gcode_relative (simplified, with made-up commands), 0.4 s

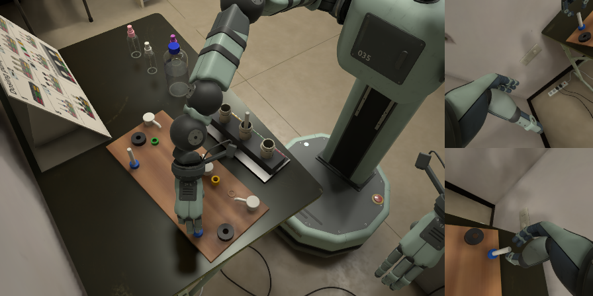R 667 -48 104, 0 -1 -100, 71 71 -1, 22, tips 13 22 105, 19 57 105, 5 57 105, -8 34 55. L 486 282 215, 0 0 -100, -100 0 0, 81, tips 13 10 103, 18 -89 104, 3 -89 105, -11 -90 102. Base. Camera 845 208 827, -39 -40 -83, -73 69 1

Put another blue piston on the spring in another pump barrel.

T1 G91 G1 X0.2 Y0.8 Z-30.9 A0.0 B0.0 C0.0 S22.2
